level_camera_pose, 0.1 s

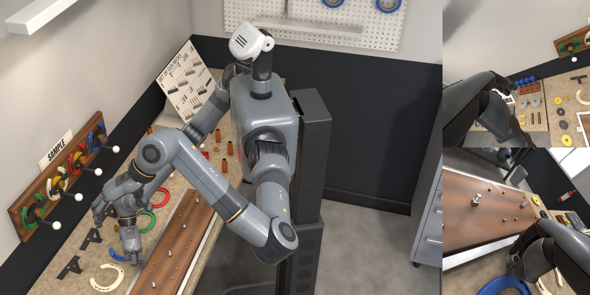R -355 1437 1165, -11 99 -3, 28 0 -96, 12, tips 17 32 124, 25 60 124, 6 59 125, -13 40 62. L -268 888 869, 0 100 0, 99 0 14, 96, tips 17 13 122, 29 -106 123, 6 -107 125, -18 -107 121. Base. Camera 2318, -2 63 78, 100 3 0
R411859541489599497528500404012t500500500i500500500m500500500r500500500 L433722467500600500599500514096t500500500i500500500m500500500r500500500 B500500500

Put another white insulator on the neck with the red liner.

R411853542489599498518500402000t501510497i500497499m500494497r500500498
